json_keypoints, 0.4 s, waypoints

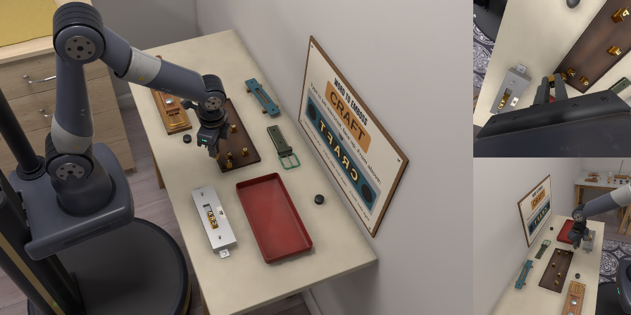R 422 -74 92, 0 0 -100, 70 71 1, 13. Base. Camera 116 -862 1117, 27 56 -78, 90 -44 0
{"arm": {"points": [421.5, -74.9, 211.7, 410.5, -86.1, 91.6, 433.4, -62.7, 91.8]}, "base": [0.0, 0.0, 0.000]}

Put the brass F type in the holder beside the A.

{"arm": {"points": [377.3, -142.8, 208.3, 364.7, -145.9, 88.2, 390.6, -139.5, 88.3]}, "base": [-0.1, 0.0, 0.000]}
